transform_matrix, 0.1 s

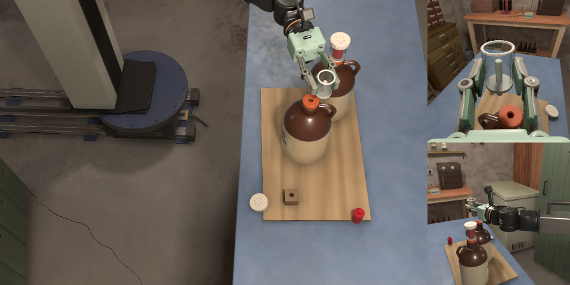R 684 -641 293, 33 -94 -5, -94 -33 0, 36. Base. Camera 559 -1303 1173, -10 50 -86, 99 7 -7
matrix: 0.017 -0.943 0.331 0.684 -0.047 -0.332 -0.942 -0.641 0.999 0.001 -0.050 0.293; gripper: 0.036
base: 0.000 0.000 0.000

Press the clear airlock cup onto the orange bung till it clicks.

matrix: 0.000 -0.941 0.339 0.665 -0.002 -0.339 -0.941 -0.628 1.000 -0.001 -0.001 0.283; gripper: 0.000
